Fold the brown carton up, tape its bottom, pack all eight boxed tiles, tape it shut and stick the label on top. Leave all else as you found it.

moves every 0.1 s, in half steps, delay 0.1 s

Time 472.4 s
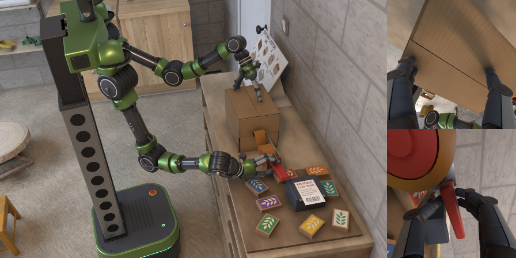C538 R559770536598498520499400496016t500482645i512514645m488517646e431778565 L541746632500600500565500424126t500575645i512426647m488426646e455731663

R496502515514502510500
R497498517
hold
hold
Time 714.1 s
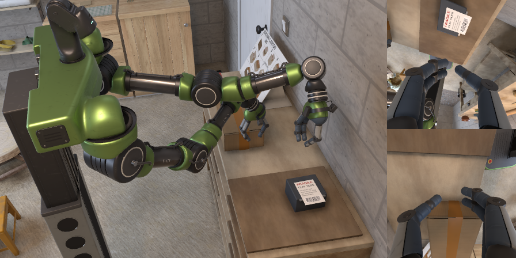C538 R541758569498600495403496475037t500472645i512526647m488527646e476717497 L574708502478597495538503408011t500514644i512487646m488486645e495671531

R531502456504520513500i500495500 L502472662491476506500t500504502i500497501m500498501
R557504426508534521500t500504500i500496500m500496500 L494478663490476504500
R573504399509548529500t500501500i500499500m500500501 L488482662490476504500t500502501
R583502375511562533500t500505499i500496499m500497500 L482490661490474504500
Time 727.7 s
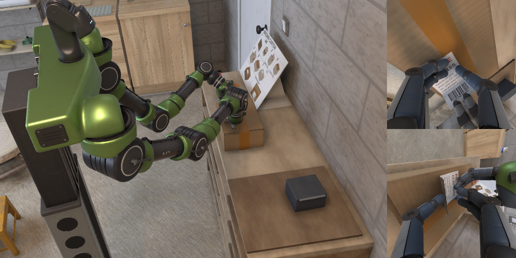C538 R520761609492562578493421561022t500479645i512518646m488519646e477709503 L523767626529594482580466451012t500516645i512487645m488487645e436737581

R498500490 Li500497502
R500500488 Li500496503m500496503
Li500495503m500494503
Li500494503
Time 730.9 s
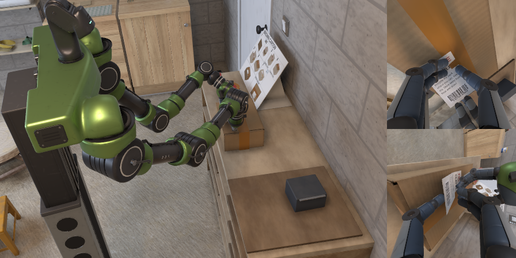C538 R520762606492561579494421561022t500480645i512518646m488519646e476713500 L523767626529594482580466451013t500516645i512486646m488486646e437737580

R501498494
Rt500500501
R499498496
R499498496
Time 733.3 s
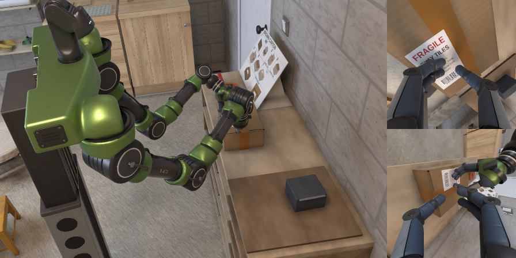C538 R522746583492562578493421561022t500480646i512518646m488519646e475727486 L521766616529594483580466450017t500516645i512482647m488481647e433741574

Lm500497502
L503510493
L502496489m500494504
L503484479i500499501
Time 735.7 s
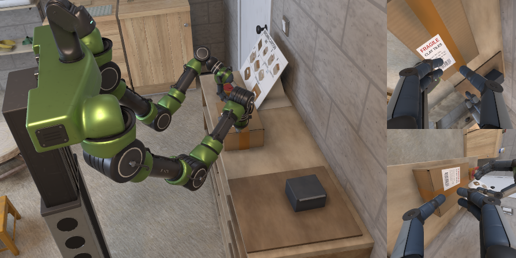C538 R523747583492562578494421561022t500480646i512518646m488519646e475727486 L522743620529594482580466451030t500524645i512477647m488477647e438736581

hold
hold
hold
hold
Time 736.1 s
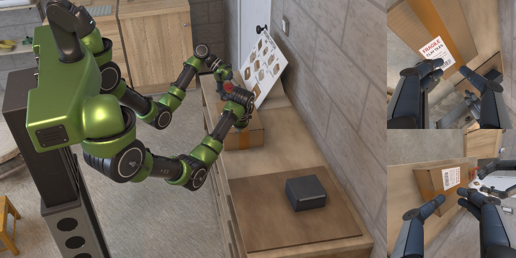C538 R523746583492562578494421561022t500480646i512518646m488519646e475727486 L521742621529594482580466450030t500524645i512477647m488477647e439735582

hold
hold
R500498498 L499498496
hold
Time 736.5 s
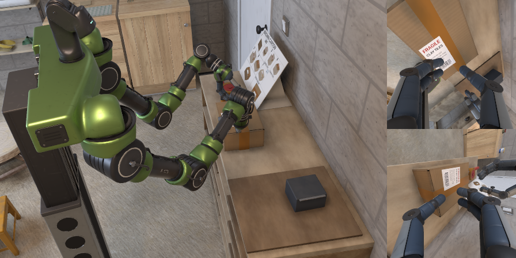C538 R523747583492562578494421561022t500480646i512518646m488519646e475727486 L521742621529594482580466450030t500524645i512477647m488477647e439735582

hold
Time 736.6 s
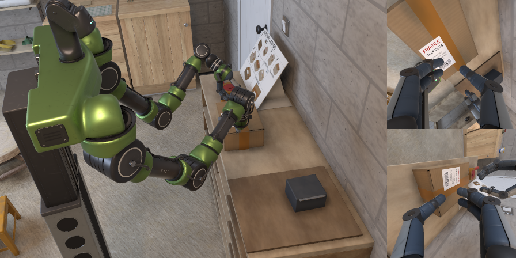C538 R523746583492562578494421561022t500480646i512518646m488519646e475727486 L521742621529594482580466450030t500524645i512477647m488477647e439735582

hold
R498500498
done
